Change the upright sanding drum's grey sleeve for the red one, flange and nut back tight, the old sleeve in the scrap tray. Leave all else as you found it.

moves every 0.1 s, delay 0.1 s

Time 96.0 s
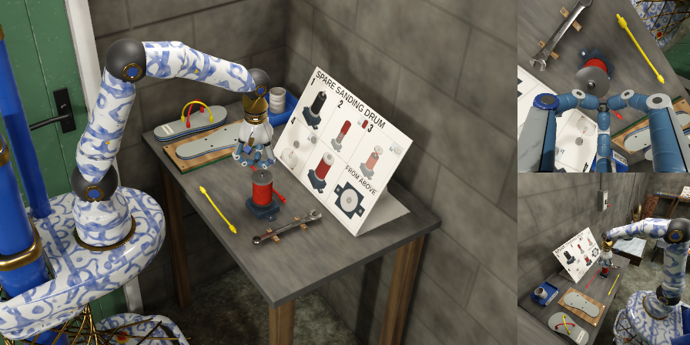C540 R498778590500600500425500566013t500485631i512507632m488507632e428683563

R506511493499494500500
R502506499499497499500
hold
hold
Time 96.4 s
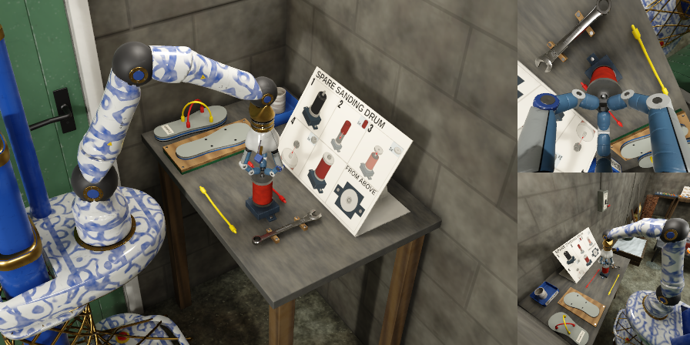C540 R501781587500600500419500559013t500485631i512507632m488507632e432684562

hold
R500501500
R499503500
R498504500
R498503500
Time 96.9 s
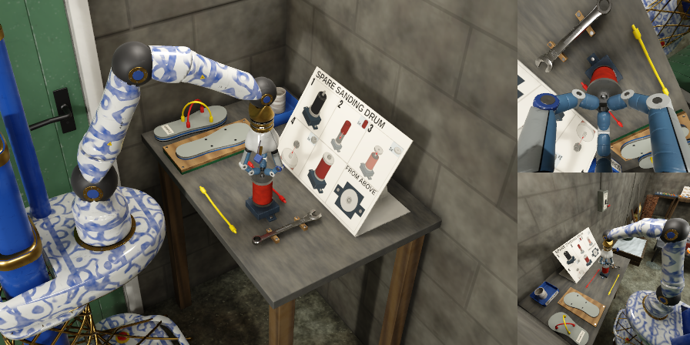C540 R501782587500600500419500559013t500485631i512507632m488507632e432684562

R499502500
R501502500
hold
R501501500
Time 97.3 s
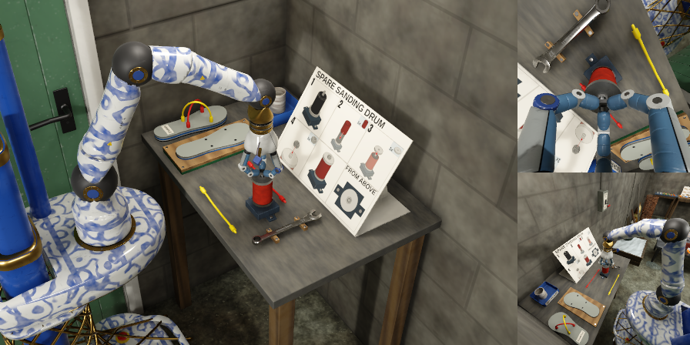C540 R500783587500600500419500559013t500485631i512507632m488507632e432684562

R500501500
R500502500
R500502500
R500502500
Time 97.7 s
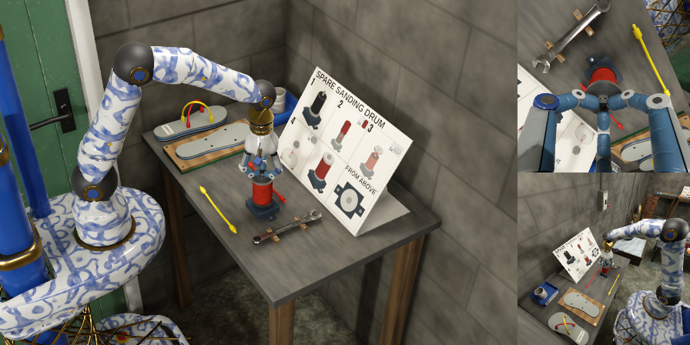C540 R501784587500600500419500559013t500485631i512507632m488507632e432684562

R500502500
R499502501
R499503501
R500500500
